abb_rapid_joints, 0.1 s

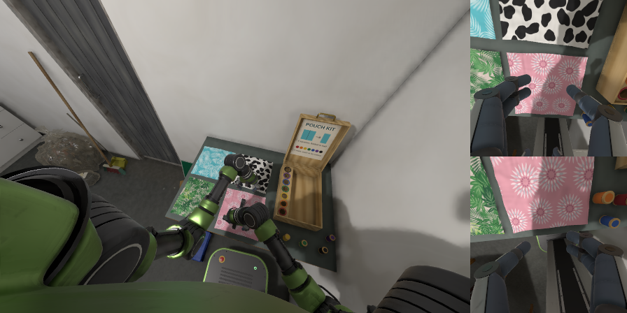R joints -45 -16 117 26 -70 138, 286 48 154, 0 0 -100, -9 -100 0, 56, tips 0 -37 145, 12 36 147, -12 36 147. L joints -17 6 95 39 -91 106, 480 30 154, 0 0 -100, -9 -100 0, 56, tips 0 37 146, 12 -35 146, -12 -35 146. Torso joints 779. Base. Camera 108 16 974, 56 12 -82, 22 -98 0
T_ROB_R: MoveAbsJ [-45.3,-15.5,116.6,25.8,-70.4,138.2], vmax, fine, tool0;
T_ROB_R: g_MoveTo 55.7;
T_ROB_R: Set_thumb [0.0,-37.1,145.2];
T_ROB_R: Set_index [11.5,35.6,146.6];
T_ROB_R: Set_middle [-11.5,35.6,146.6];
T_ROB_L: MoveAbsJ [-16.6,6.1,94.7,39.2,-91.0,105.6], vmax, fine, tool0;
T_ROB_L: g_MoveTo 55.5;
T_ROB_L: Set_thumb [0.0,37.2,145.5];
T_ROB_L: Set_index [11.5,-35.4,146.5];
T_ROB_L: Set_middle [-11.5,-35.4,146.5];
Set_torso [778.5];
Set_base [0.0,0.0,0.0];

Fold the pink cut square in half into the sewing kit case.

T_ROB_R: MoveAbsJ [-45.6,-15.8,117.0,25.6,-70.2,138.4], vmax, fine, tool0;
T_ROB_R: g_MoveTo 55.8;
T_ROB_R: Set_thumb [0.0,-36.6,145.6];
T_ROB_R: Set_index [11.5,36.0,146.6];
T_ROB_R: Set_middle [-11.5,36.0,146.6];
T_ROB_L: MoveAbsJ [-16.7,5.7,95.3,39.1,-91.0,105.7], vmax, fine, tool0;
T_ROB_L: g_MoveTo 55.7;
T_ROB_L: Set_thumb [0.0,37.8,145.3];
T_ROB_L: Set_index [11.5,-35.6,146.4];
T_ROB_L: Set_middle [-11.5,-35.6,146.4];
Set_base [13.0,0.2,0.6];
